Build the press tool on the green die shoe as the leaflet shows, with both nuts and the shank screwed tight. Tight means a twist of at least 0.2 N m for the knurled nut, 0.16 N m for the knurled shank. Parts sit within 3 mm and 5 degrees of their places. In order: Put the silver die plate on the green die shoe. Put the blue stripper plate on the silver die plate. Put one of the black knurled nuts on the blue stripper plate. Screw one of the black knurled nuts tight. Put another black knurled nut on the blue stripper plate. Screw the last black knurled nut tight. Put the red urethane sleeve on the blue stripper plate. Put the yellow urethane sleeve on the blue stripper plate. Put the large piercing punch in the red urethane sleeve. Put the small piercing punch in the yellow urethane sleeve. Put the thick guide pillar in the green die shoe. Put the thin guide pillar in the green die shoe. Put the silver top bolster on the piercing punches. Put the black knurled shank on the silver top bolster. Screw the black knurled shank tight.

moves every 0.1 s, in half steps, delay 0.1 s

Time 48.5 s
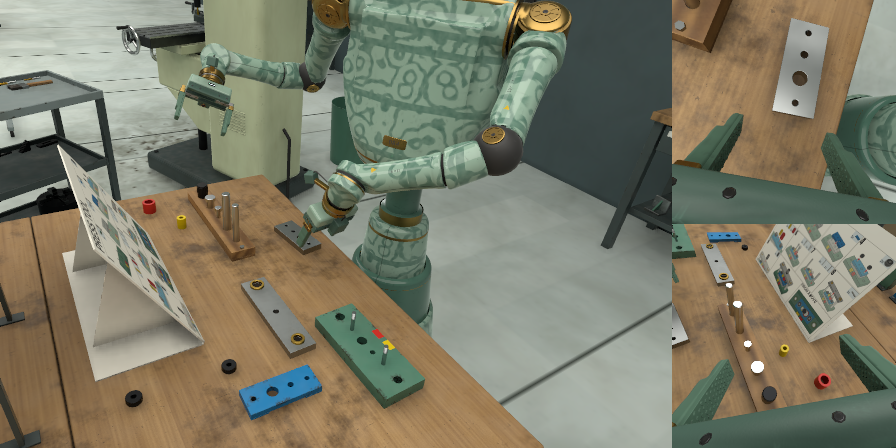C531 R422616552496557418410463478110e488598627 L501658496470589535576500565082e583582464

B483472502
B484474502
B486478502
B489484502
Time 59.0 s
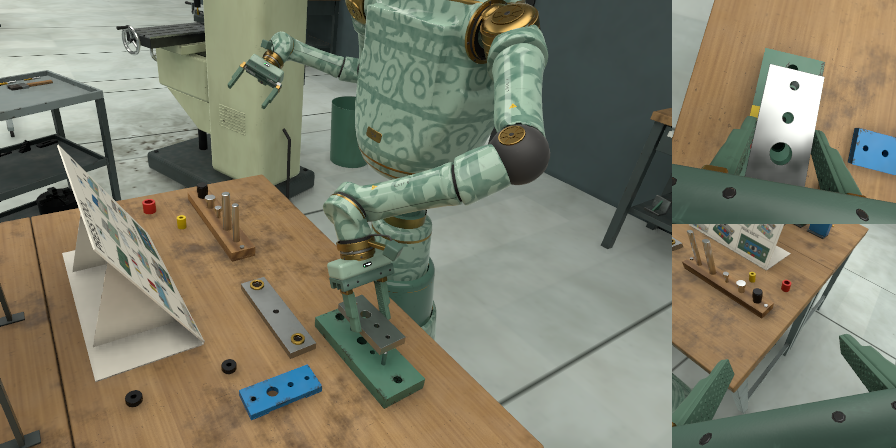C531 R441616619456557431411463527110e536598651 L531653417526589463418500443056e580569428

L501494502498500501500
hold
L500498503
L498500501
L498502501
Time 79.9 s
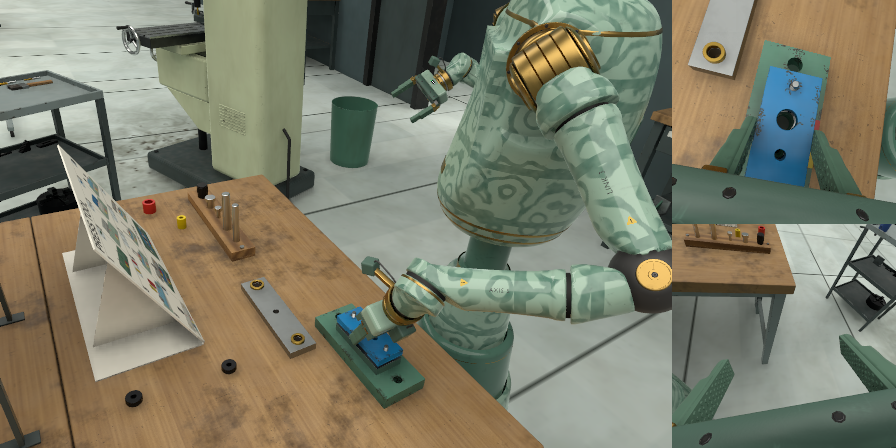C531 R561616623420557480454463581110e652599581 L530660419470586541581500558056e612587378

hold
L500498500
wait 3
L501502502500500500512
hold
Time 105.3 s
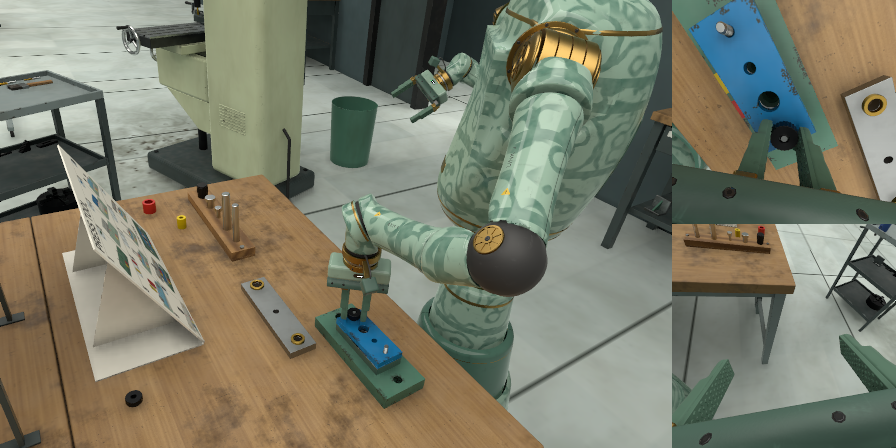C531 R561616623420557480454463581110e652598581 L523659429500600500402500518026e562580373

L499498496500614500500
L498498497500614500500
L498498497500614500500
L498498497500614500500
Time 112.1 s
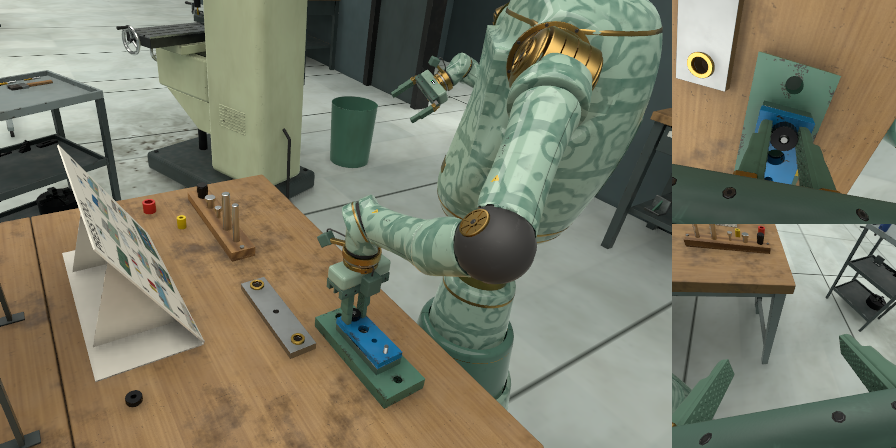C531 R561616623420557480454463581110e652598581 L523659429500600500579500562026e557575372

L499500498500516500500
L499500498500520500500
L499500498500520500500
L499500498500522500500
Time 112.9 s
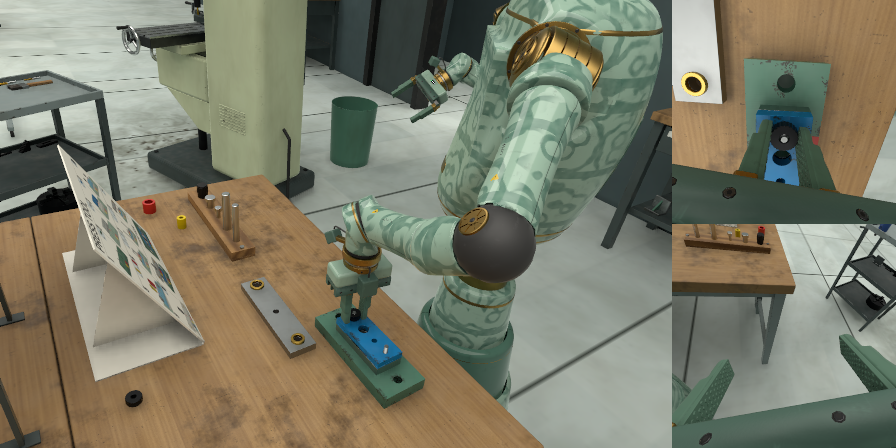C531 R562616623420557480454463581110e652598581 L523659429500600500591500542026e557575371

L500500500500522500500
L498500501500516500500
hold
hold
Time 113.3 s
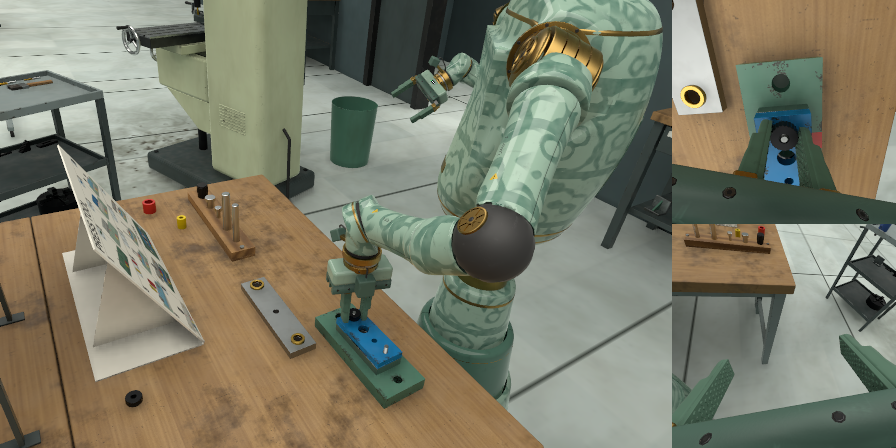C531 R561616623420557480454463581110e652598581 L523659429500600500596500529026e556575372

L500500500500502500513
hold
hold
hold
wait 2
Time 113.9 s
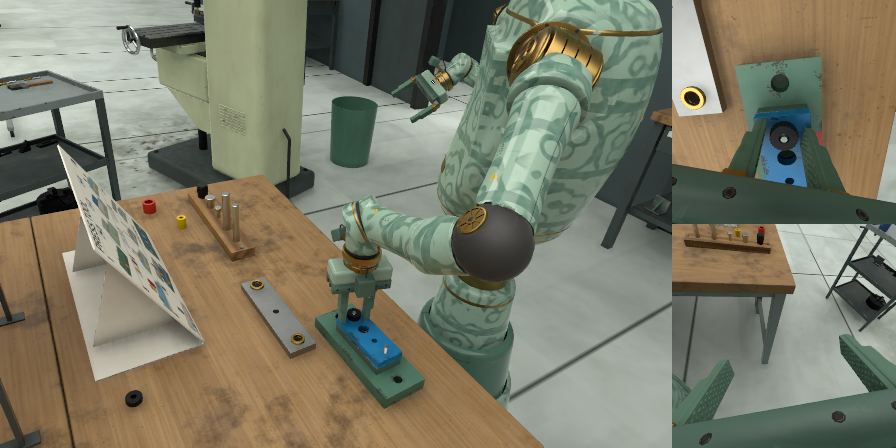C531 R562616623420557480454463581110e652598581 L523659429500600500596500528039e556575372

L500496500
L500482500500498500500
L496466498503494500510
L477454492507482502500
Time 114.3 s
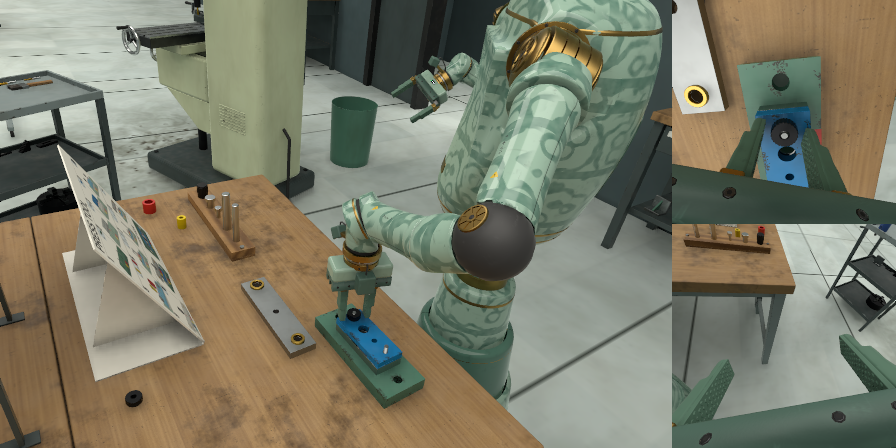C531 R561616623420557480454463581110e652598581 L523657429500600500596500529049e556574371

L453454483514468505500
L428470473516458508500
L410488464516454508500
L402504460517454510500
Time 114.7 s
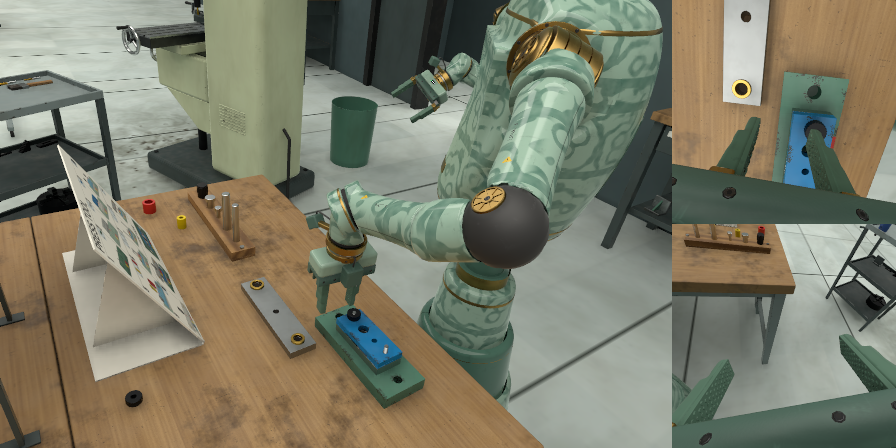C531 R561616623420557480454463581110e652598581 L511649424494599509585501552049e557567367

L405516461515456514500
L421522466512462513500
L438524473508468511500
L455522483504476509500
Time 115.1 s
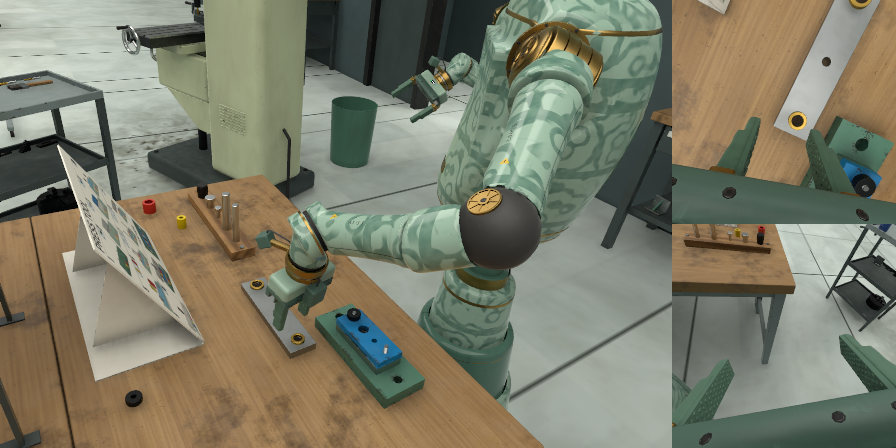C531 R561616623420557480454463581110e652598581 L492652416482597516565499576049e555568369

L475516489502486506500
L488510494502494503500
hold
hold
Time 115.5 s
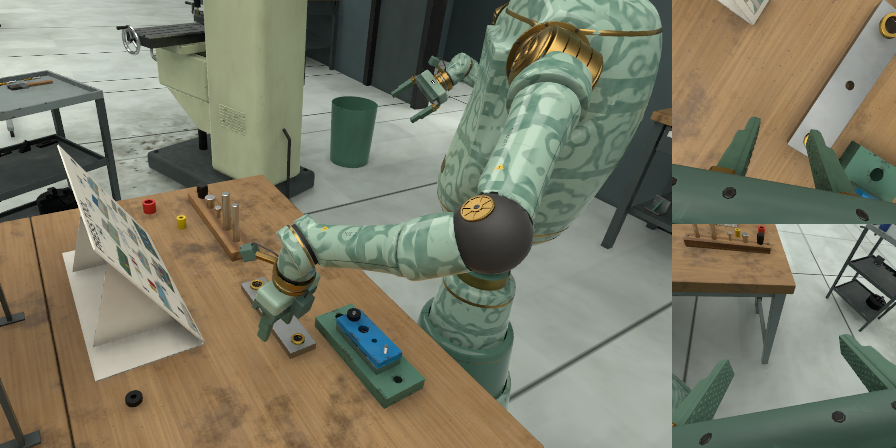C531 R561616623420557480454463581110e652598581 L487655414477596517557499582049e555571370

L501498502498500501500
hold
hold
B500501500
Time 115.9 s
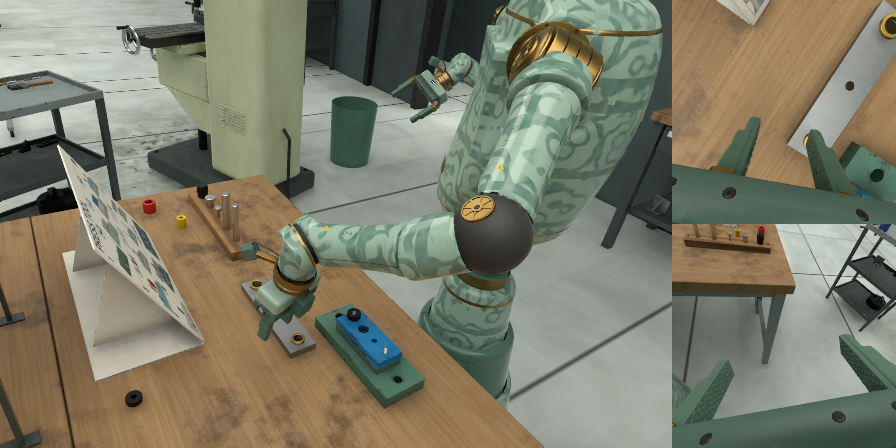C531 R561616623420557480454463581110e652598581 L487655414477596516557500582049e555571370

B505506501
B513514502
B520522503
B524526504
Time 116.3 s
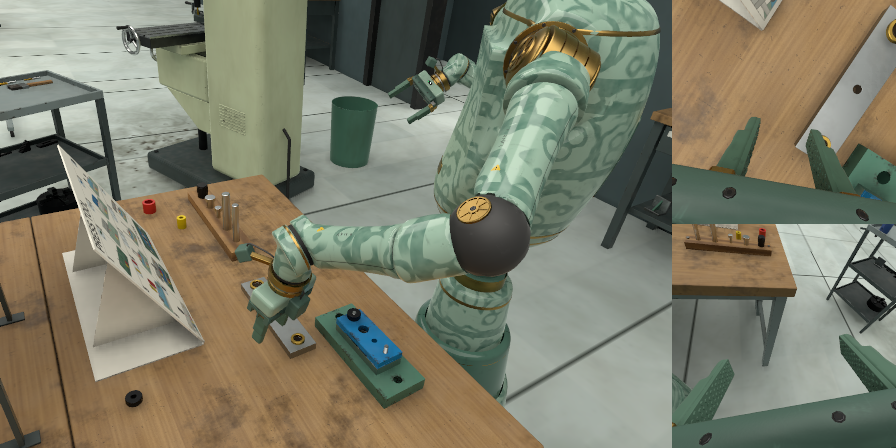C531 R557616620420557480454463581110e648598579 L483655411476596516557501582049e552571368

B524526505
B520522504
B513514502
hold
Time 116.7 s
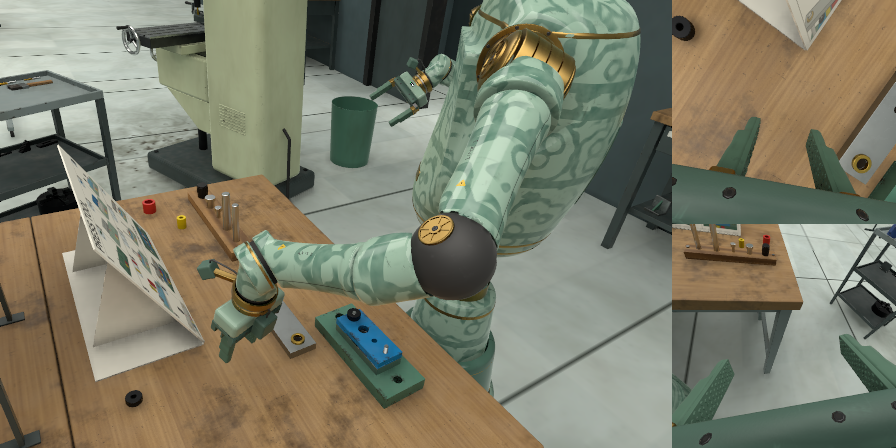C531 R543616610421557479453463580110e636598571 L472655400477596516556500583049e542571359

hold
hold
hold
L498502497
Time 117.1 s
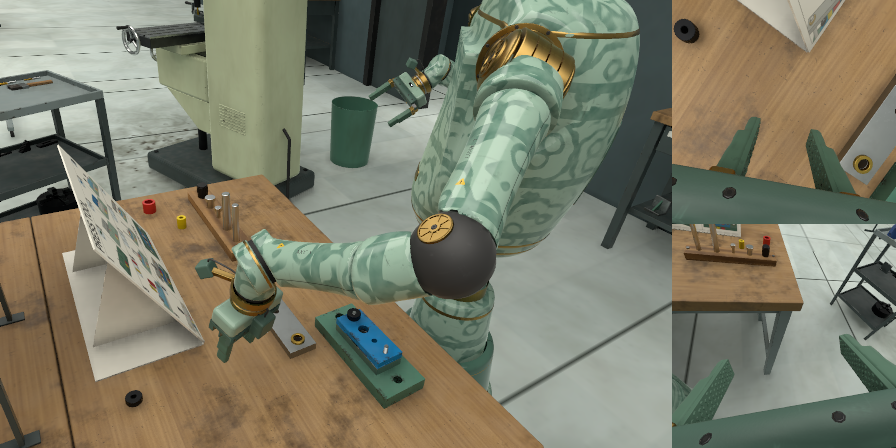C531 R543616611420557479453463580110e634598570 L472655400476596516556500583049e540571357

hold
hold
L481500491502490503500
L456502480504478509500
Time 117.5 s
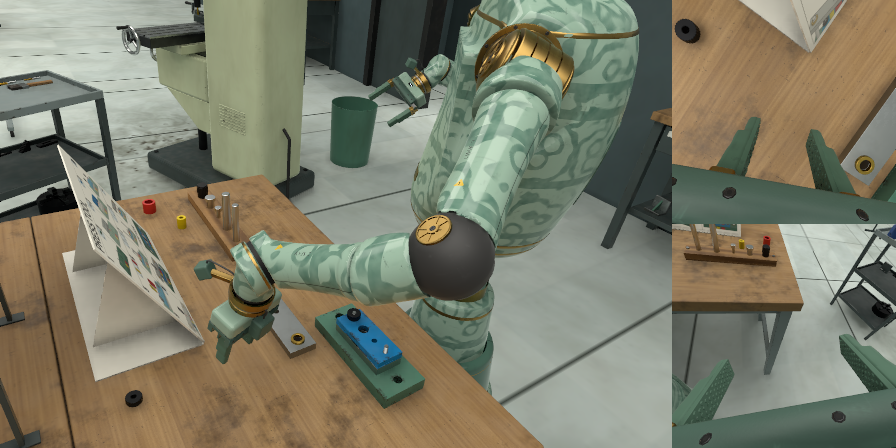C531 R543616610420557479453463580110e634598570 L471655400476596516555500583049e540571357

L430504469506464515500
L413506459509454519500
L404506453505450521500
L403508452504450522500
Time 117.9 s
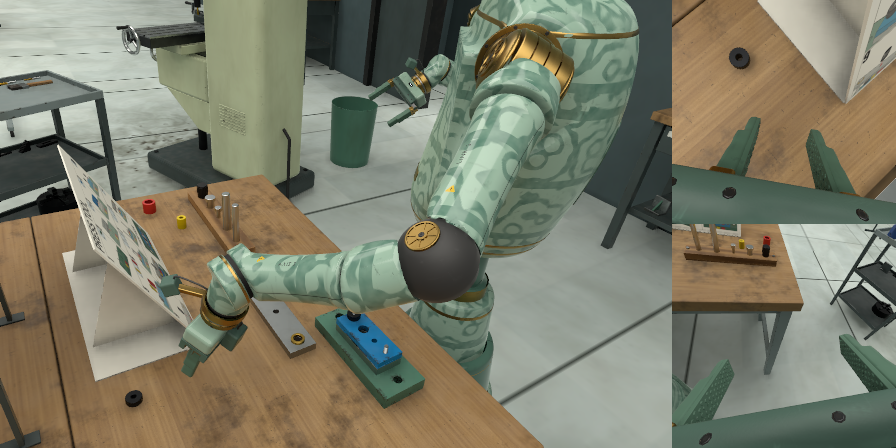C531 R543616610421557479453463580110e634598570 L455656392462592512529500596049e538575361

L415508458503454520500
L430506465500462517500
L448504473498472514500
L467502482497482510500
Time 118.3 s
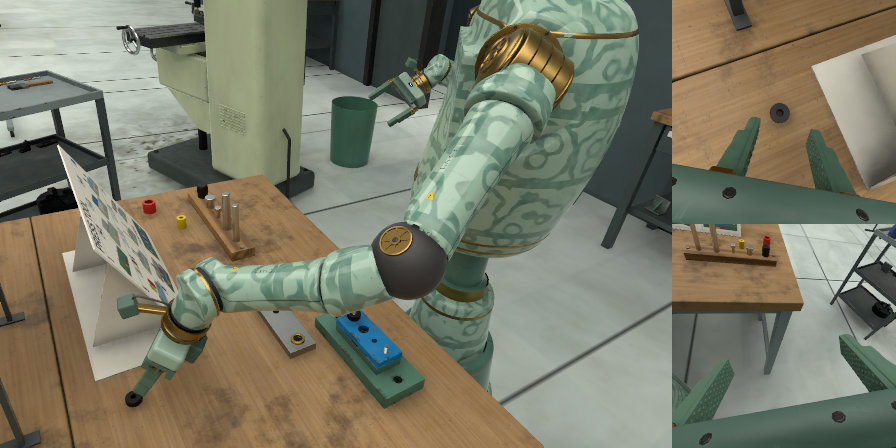C531 R543616610421557479453463580110e634598570 L438658384448586500499499600049e532582369

L483500490499490506500
L495500496500496503500
hold
hold
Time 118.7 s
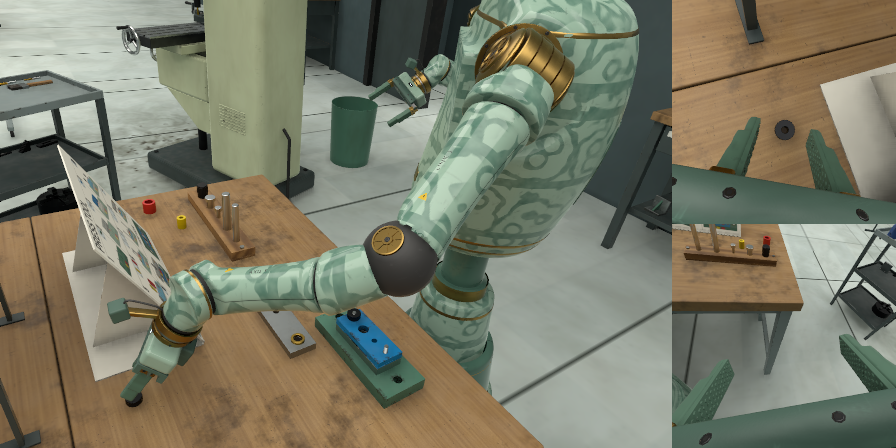C531 R543616610421557479453463580110e634598570 L435658382446584496492500600049e530583372

hold
Le492484493
Le485472489
L500498500e483472490
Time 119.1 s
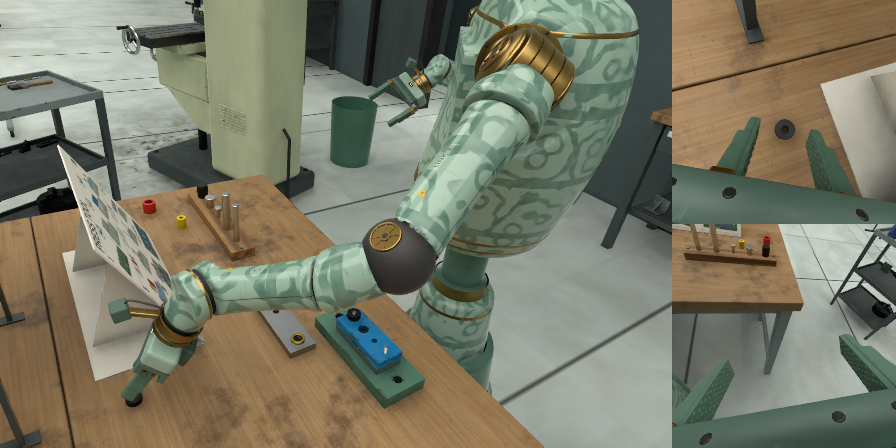C531 R543616610420557479453463580110e634598570 L435658382445584496492500600049e529582372

Le484474492
Le484474495
L502500499
hold
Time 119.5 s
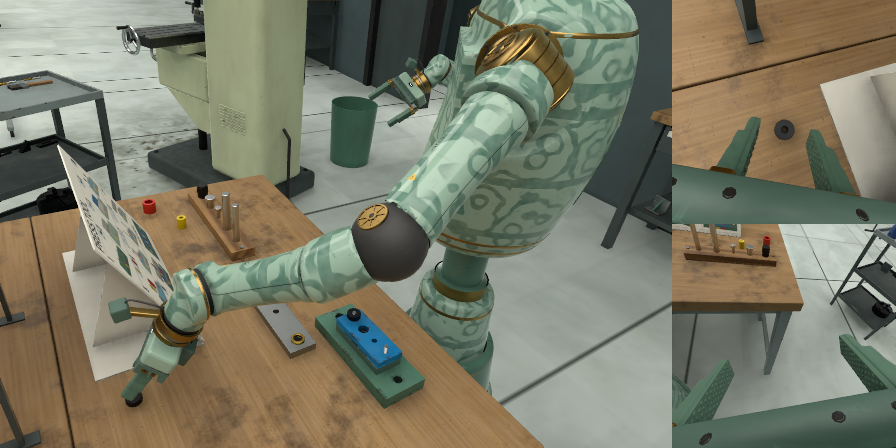C531 R543616610420557479453463580110e634598570 L435658382445584496492500600049e526576370

hold
hold
L492514506500500500493
L484530509
L486538508
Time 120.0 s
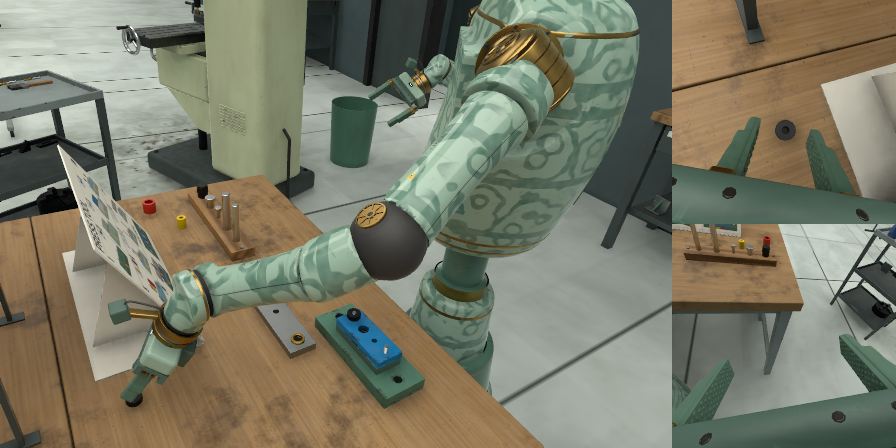C531 R543616610420557479453463580110e634598570 L434660382446584496492500600049e525577371

L492540503
L498534501
L500524500
L500518500
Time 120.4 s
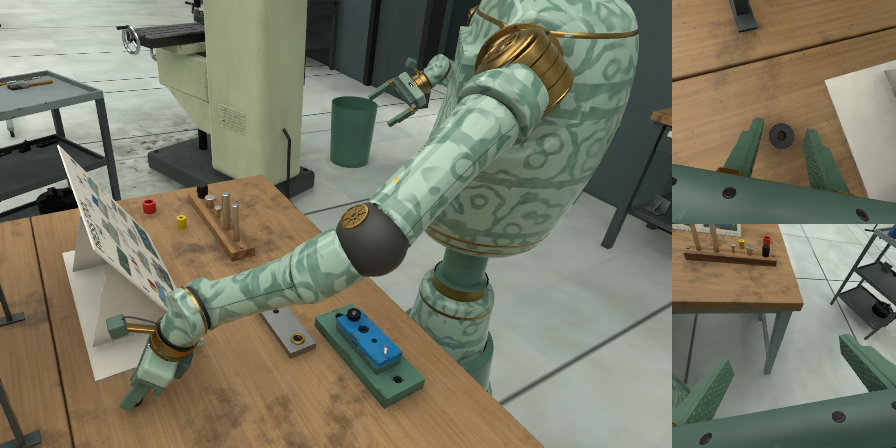C531 R543616610421557479453463580110e634598570 L432668384446584496492500600042e522581379

L500514500
L500508500
L500502500
hold
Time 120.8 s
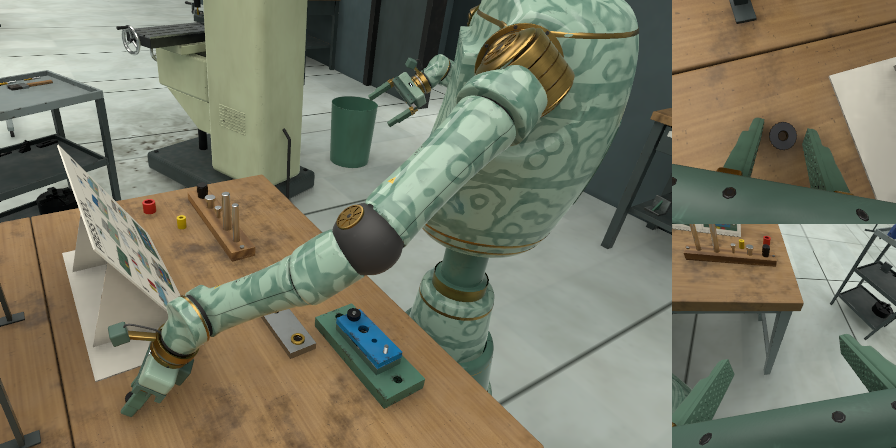C531 R543616610421557479453463580110e634598570 L432671384445584496492500600042e521583382

hold
L500500500499500498481
hold
L500500500500500500500
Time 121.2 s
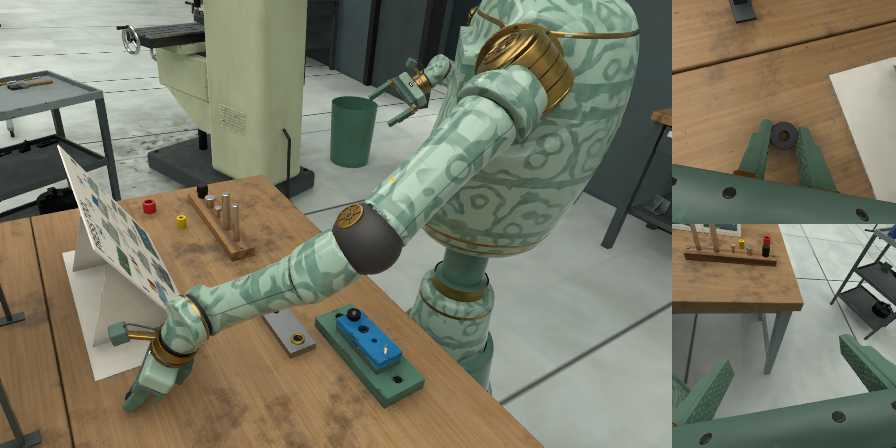C531 R543616611420557479453463580110e634598570 L432671384446584495492500600026e521583382

hold
L503490498500500500495
L508470494
L527450490
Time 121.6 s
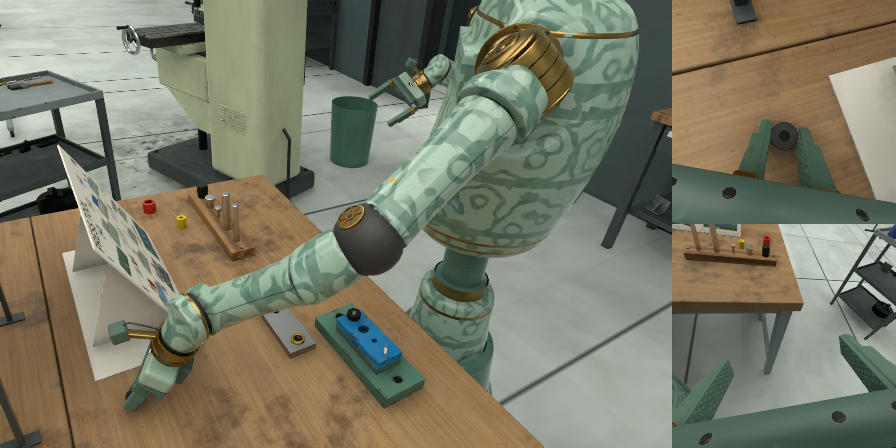C531 R543616610421557479453463580110e634598570 L432669383446584495492500600026e521583381

L558434485501500502500
L581430503
L590436536
L585448569
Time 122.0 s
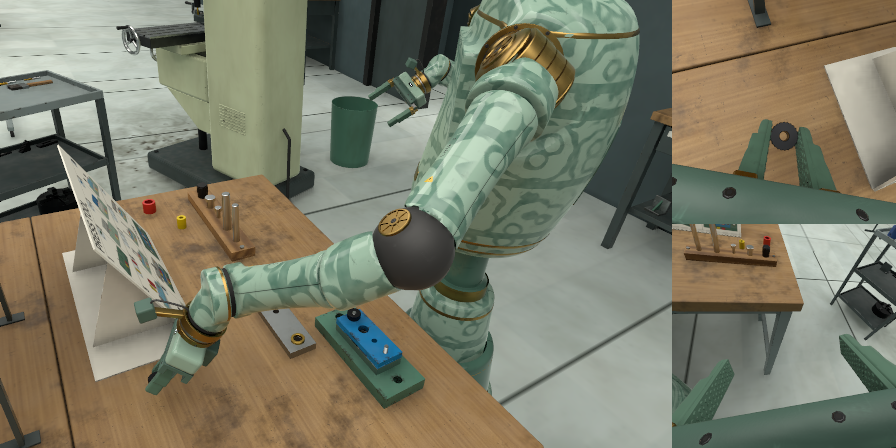C531 R543616610420557479453463580110e634598570 L446656383445583495492500600026e532574364

L578462589
L570474600
L565482606e495518511
L560490612
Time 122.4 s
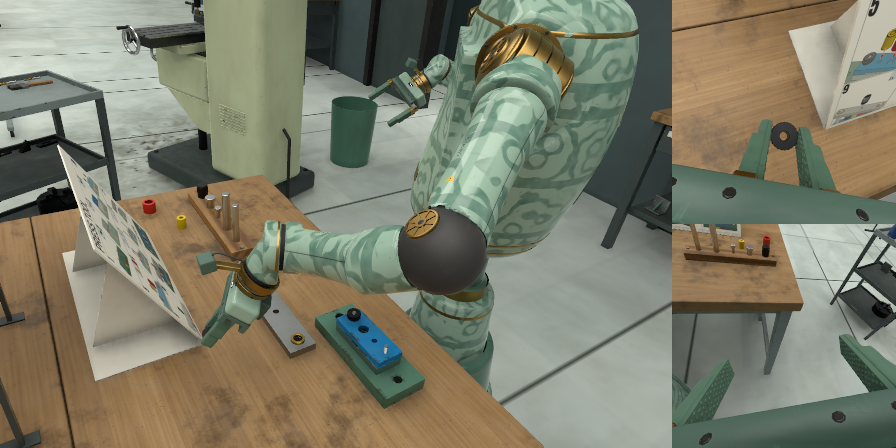C531 R543616610420557479453463580110e634598570 L463648403445584496492500600026e538570358

L555498616
L551506611
L543510597
L535514576
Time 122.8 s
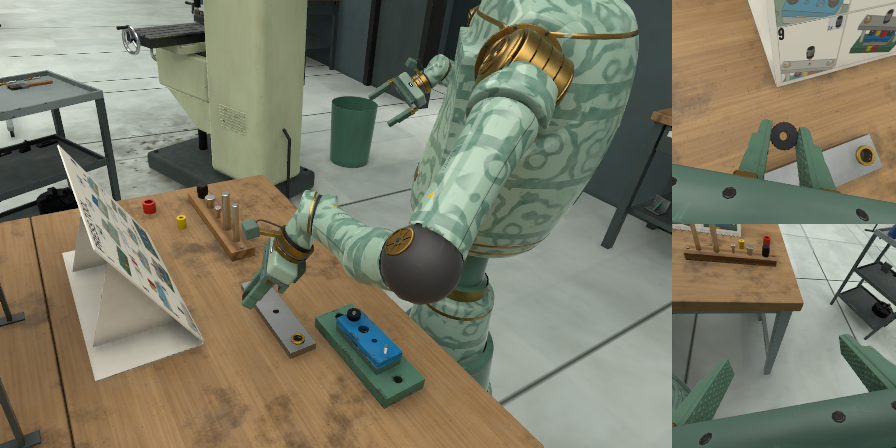C531 R543616611421557479453463580110e634598570 L474648427446584496492500600026e535580365

L525512551501500502500
L513508528
L507504512
hold
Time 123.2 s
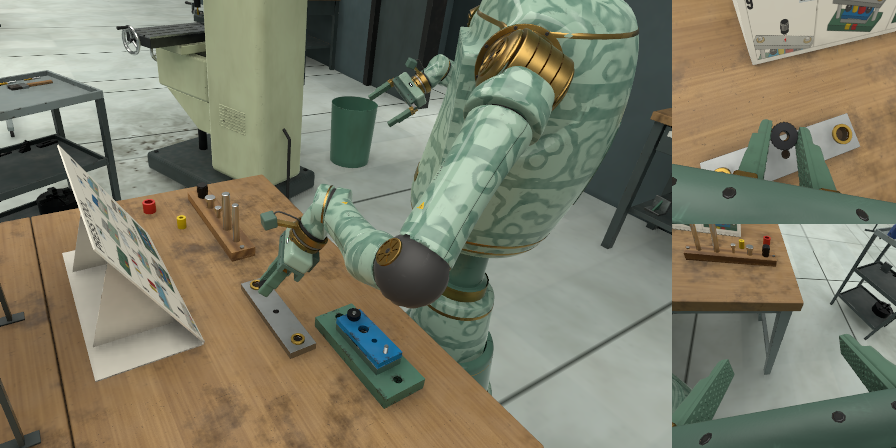C531 R543616610421557479453463580110e634598570 L479651436445584496492500600026e535588373

hold
hold
B500500502
B501499508
B501497517
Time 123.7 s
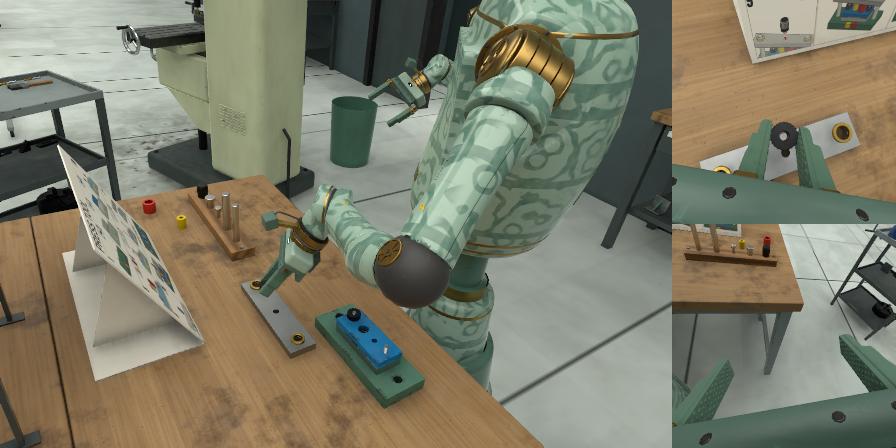C531 R542616610421557479452463580110e634598570 L479651436445584496492500600026e535588373

B501495527
B502494536
B503493544
B503491552
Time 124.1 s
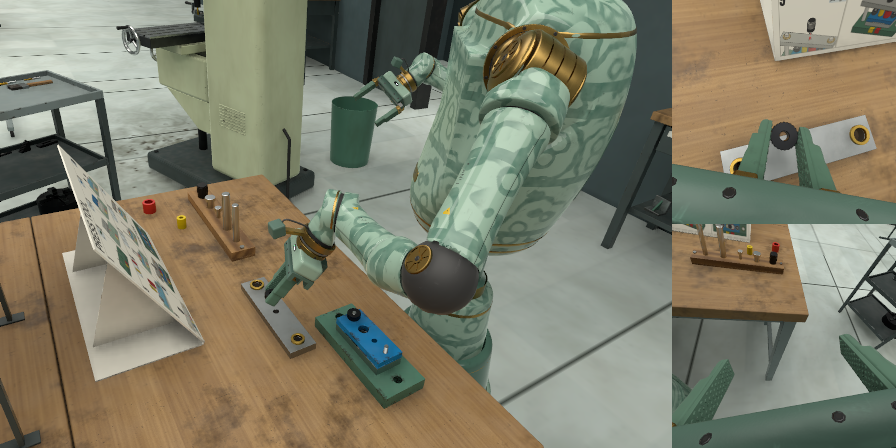C531 R530616608423557472445463575110e626598575 L483651429446584491483500598026e543588371

B503490559
B504489565
B505488570
B505487574
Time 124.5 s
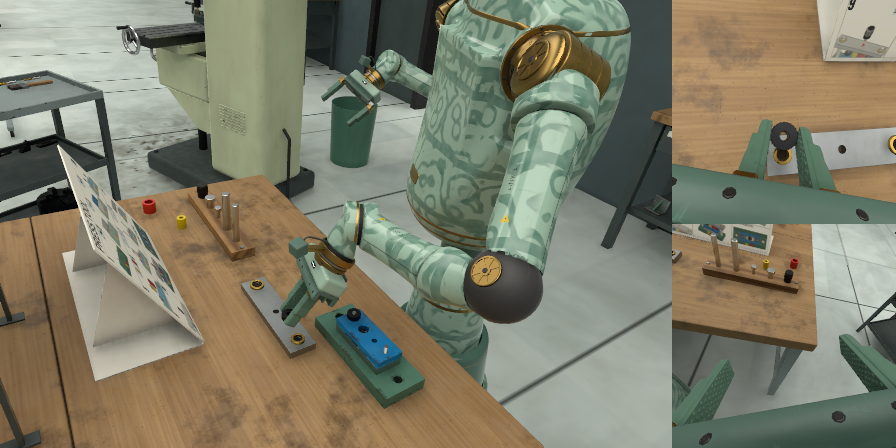C531 R506616599429557458432463564110e608598585 L494651414449584481465500594026e562588369

B505487578
B505487579
B505486581
B505486581
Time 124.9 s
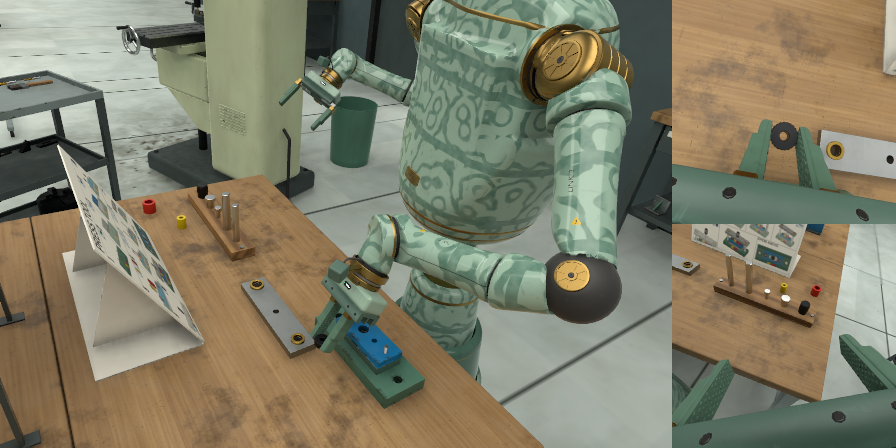C531 R479616582442557442419463546110e582598592 L510651400455584469444500583026e587588372

B505487579
B505487576
B504487573
B504488569
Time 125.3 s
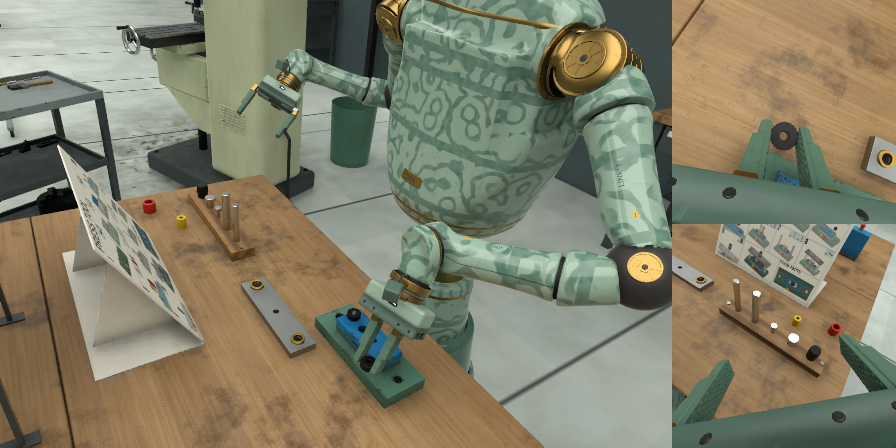C531 R456616559457557430410463525110e554598593 L530651389463584459426500567026e612588381

B504490563
B504491557
B503491550
B502492542
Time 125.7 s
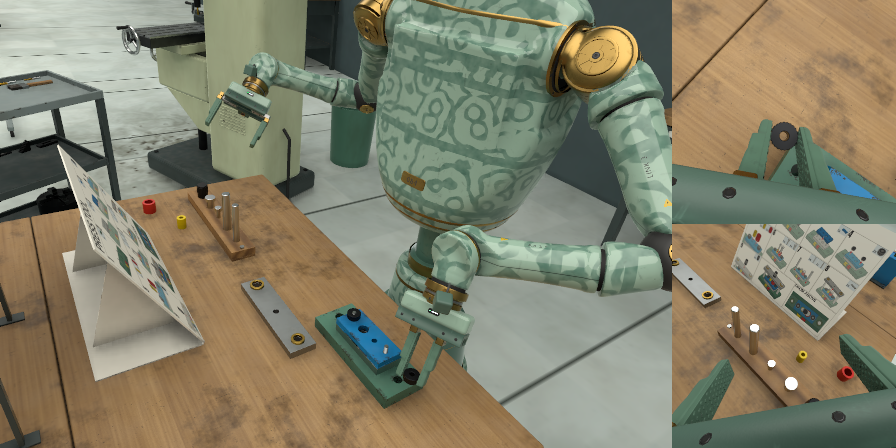C531 R443616538471557423407463508110e531598589 L547651385471584453414500552026e630588392

B502494533
B501496524
B501498516
hold
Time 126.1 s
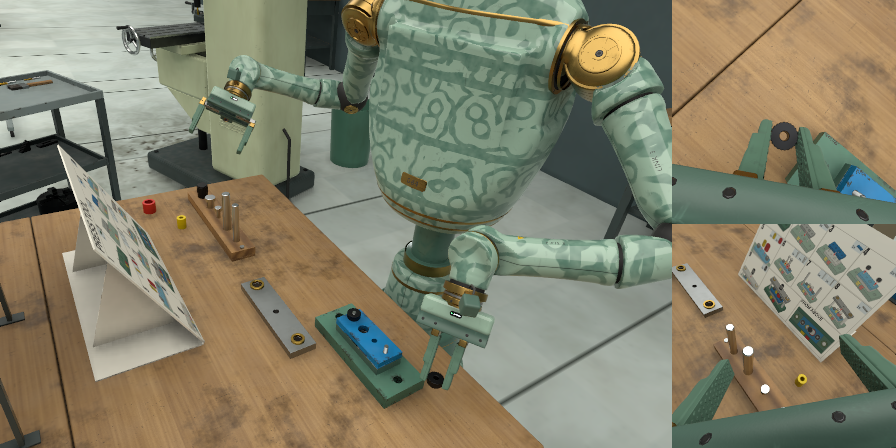C531 R438616527478557421407463499110e519598585 L556651384476584451410500544026e638588399

hold
hold
L484494519
L465490540
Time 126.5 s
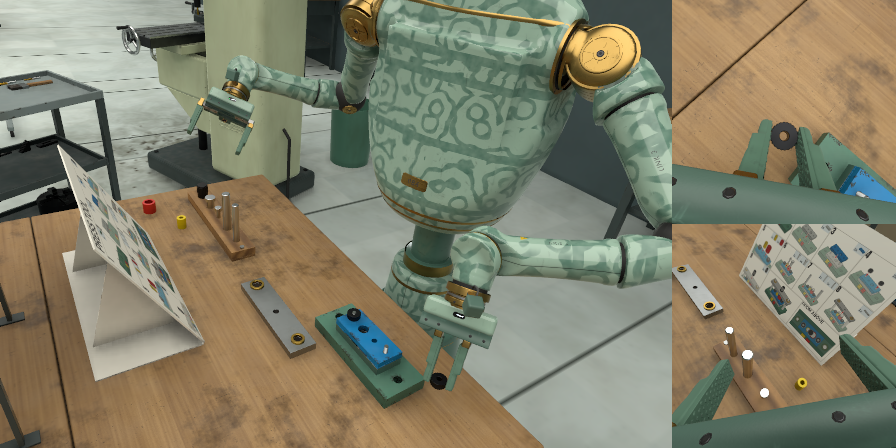C531 R438616526478557421407463499110e518598584 L556651384476584451410500543026e639588400

L447486563500498500500
L436484579
L435490577
L442502567500498500500
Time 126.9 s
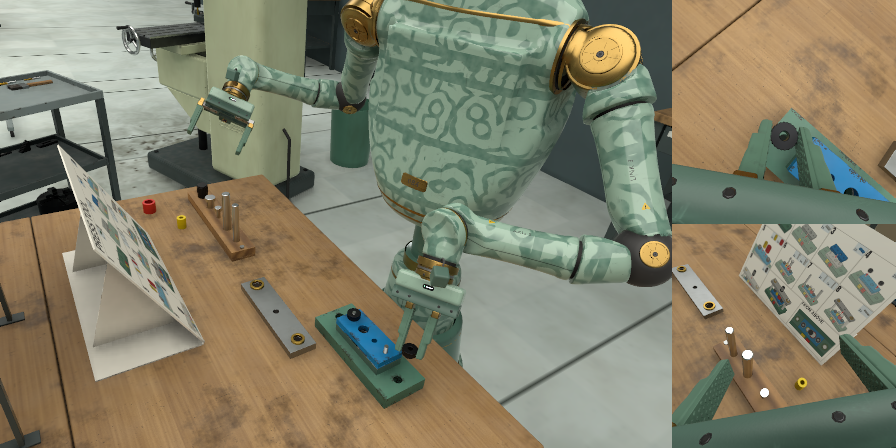C531 R438616526478557421407463499110e518598584 L544648399476584451409500543026e629597405

L461514548
L477516529
L489510513
L498502504
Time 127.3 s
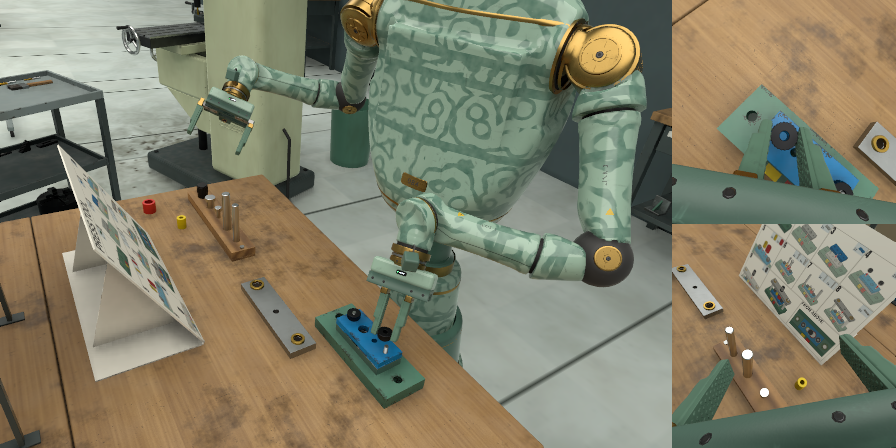C531 R438616526478557421407463499110e518598584 L536651408477584451409500542026e618604412

hold
hold
L506506495
L513512491
L510514493
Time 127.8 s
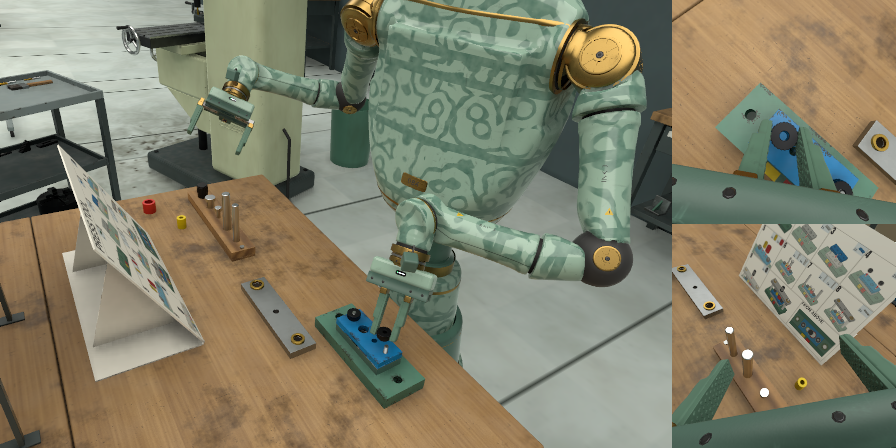C531 R438616526478557421407463499110e518598584 L537652408477584451409500542026e618604412

L503514498
L500514500
L500512500
L500510500
